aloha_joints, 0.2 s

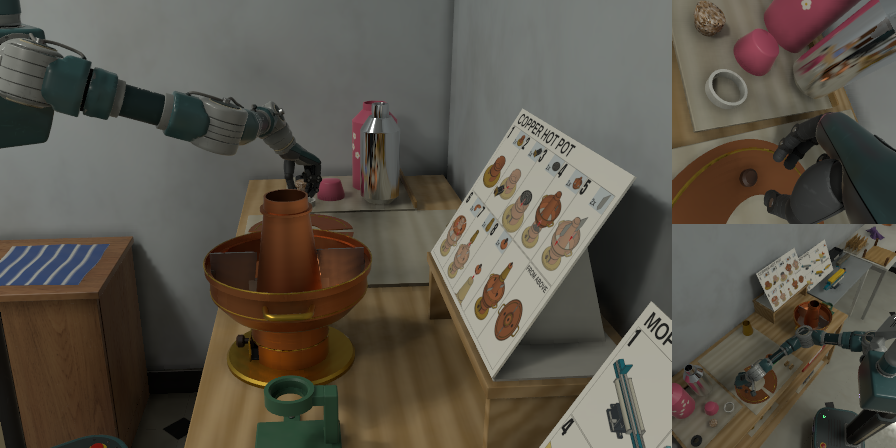R joints 69 17 -83 66 42 -62 46, 689 -19 87, -3 -15 -99, 98 17 -6, 30, tips 15 25 124, 24 69 125, 7 69 125, -10 40 67, -21 39 59. Torso joints 739. Base. Camera -171 -1500 623, 51 79 -34, 84 -55 -1
[1.200, 0.298, -1.457, 1.146, 0.725, -1.078, 0.803, 0.31, 0.015, 0.025, 0.124, 0.024, 0.069, 0.125, 0.007, 0.069, 0.125, -0.010, 0.040, 0.067, -0.021, 0.039, 0.059, 0.739, 0.000, 0.000, 0.000]

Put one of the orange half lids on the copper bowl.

[1.174, 0.266, -1.499, 1.097, 0.690, -1.025, 0.843, 0.36, 0.015, 0.021, 0.124, 0.024, 0.072, 0.125, 0.007, 0.072, 0.125, -0.010, 0.040, 0.067, -0.021, 0.039, 0.059, 0.740, 0.000, 0.000, 0.000]
